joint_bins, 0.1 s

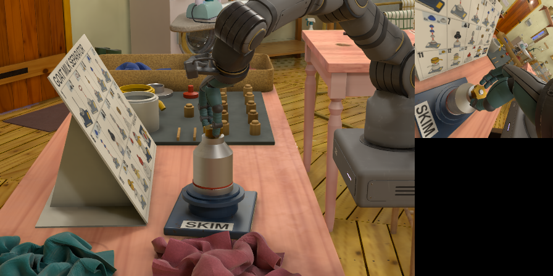R joints -35 44 21 58 -44 102 125, 458 275 991, 1 0 -100, 29 -96 0, 38, tips 14 12 104, 18 62 105, 3 63 105. Torso joints 510. Base. Camera 461 1432 1343, 0 -95 -31, -100 0 0

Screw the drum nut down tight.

135 109 134 160 120 101 103 124 128 129 128 128 129 128 128 129 128 128 128 128 128
